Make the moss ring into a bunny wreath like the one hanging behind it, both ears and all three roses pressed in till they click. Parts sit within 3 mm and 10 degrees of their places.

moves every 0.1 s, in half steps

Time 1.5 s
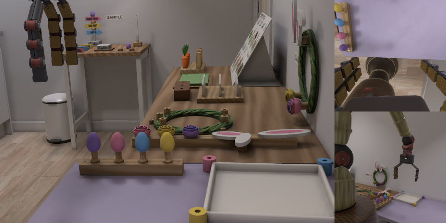C516 R451534428500600500497500400132e375398456

R498498500
B502505500
B509516500
B516529500
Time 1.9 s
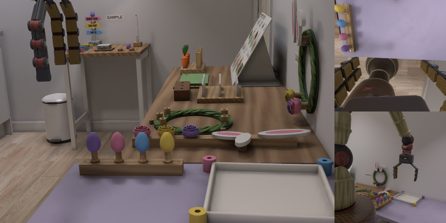C516 R453534431501600501497501400132e377398459

B521539500
B522541500
B519535500
B512523500
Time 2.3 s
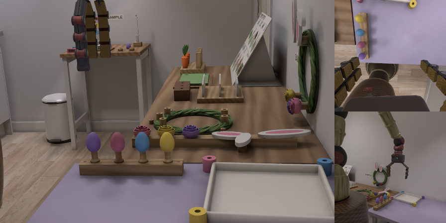C516 R464534450500600499497499400132e386398475

hold
hold
R494496492
hold
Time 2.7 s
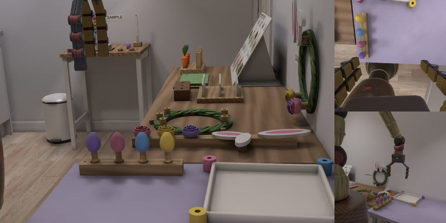C516 R462534448500600500496500400132e386398477

hold
hold
hold
hold
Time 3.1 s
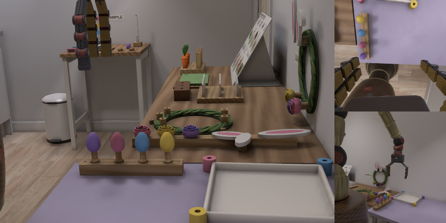C516 R463534449500600500497500400132e387398478

hold
hold
R502506516500500500460
R505516538500502500460
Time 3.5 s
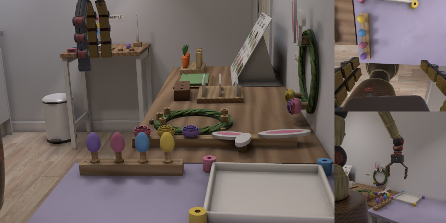C516 R463535451500600500496500400132e387398478

R511530564500502500460
R515540584500502500500
R516546594500502500460
R518546596502502498460
